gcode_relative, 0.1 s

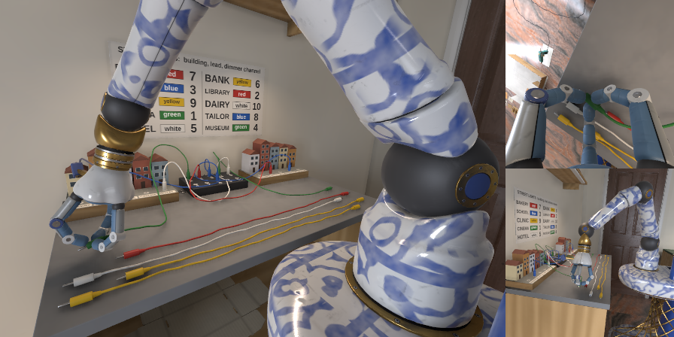R 416 367 30, 0 29 -96, 2 -96 -29, 11, tips 0 -15 131, 11 5 131, -12 6 131. Base. Camera -44 341 279, 80 -55 -25, -56 -83 4

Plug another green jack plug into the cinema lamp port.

G91 G1 X-0.2 Y0.0 Z3.0 A0.0 B0.0 C0.0 S0.0
